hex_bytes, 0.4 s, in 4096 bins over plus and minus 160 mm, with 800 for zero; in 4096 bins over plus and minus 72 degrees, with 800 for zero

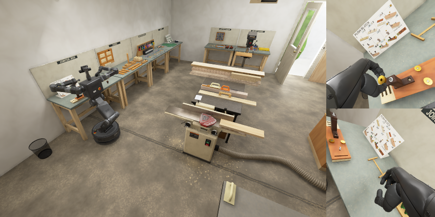R -1270 1223 2662, 0 100 -1, -100 0 -3, 6, tips 18 32 106, 18 62 108, 6 43 74, -10 40 66, -22 39 59. L -1519 1239 2227, 0 100 0, 89 0 -45, 19, tips 16 -29 124, 24 -62 125, 7 -64 125, -10 -43 56, -22 -41 51. Base. Camera 2289, -1 59 80, 100 1 0

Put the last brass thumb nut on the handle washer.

800800800800800800EFC80080080080080080080080080080080080080080080086D7EA842800800800F36800800800800800800800800800800800800800800800800800800
